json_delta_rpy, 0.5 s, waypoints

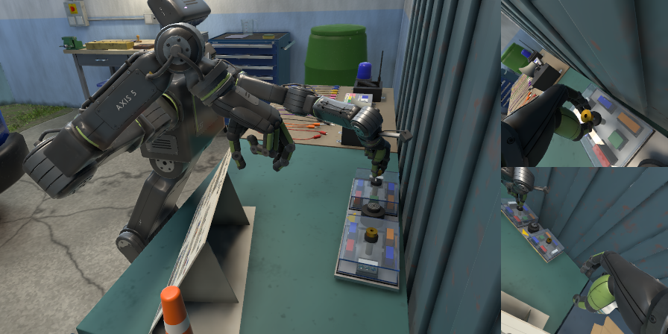R 403 -419 383, 0 0 -100, 97 26 0, 46, tips 15 16 124, 24 77 126, 6 77 125, -10 40 66, -21 39 59. L 622 92 112, -1 -1 -100, -35 -94 1, 19, tips 15 -30 124, 24 -63 125, 7 -64 125, -10 -43 56, -22 -42 51. Base. Camera 569 -922 660, -30 83 -48, 95 31 -5

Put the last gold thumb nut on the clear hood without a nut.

{"right": {"position": {"x": 0.1, "y": -0.9, "z": -0.8}, "rotation": {"roll": 0.0, "pitch": -0.1, "yaw": 0.0}, "thumb": {"thumb_x": 0.0, "thumb_y": -0.7, "thumb_z": 0.0}, "index": {"index_x": 0.0, "index_y": 0.1, "index_z": 0.0}, "middle": {"middle_x": 0.7, "middle_y": 0.9, "middle_z": 0.1}, "ring": {"ring_x": -0.1, "ring_y": 0.4, "ring_z": -0.3}, "little": {"little_x": 0.3, "little_y": 0.0, "little_z": 0.2}}, "left": {"position": {"x": -0.6, "y": 0.9, "z": -8.7}, "rotation": {"roll": 0.0, "pitch": 0.0, "yaw": -0.1}, "grip": 0.05, "thumb": {"thumb_x": 1.2, "thumb_y": -17.6, "thumb_z": -6.0}, "index": {"index_x": -2.1, "index_y": 8.4, "index_z": -2.6}, "middle": {"middle_x": -0.4, "middle_y": 8.8, "middle_z": -3.8}, "ring": {"ring_x": -0.2, "ring_y": -0.3, "ring_z": -0.4}, "little": {"little_x": 0.9, "little_y": 0.8, "little_z": 0.8}}, "base": {"forward": 0.2, "left": -0.6, "turn_left": 0.0}}
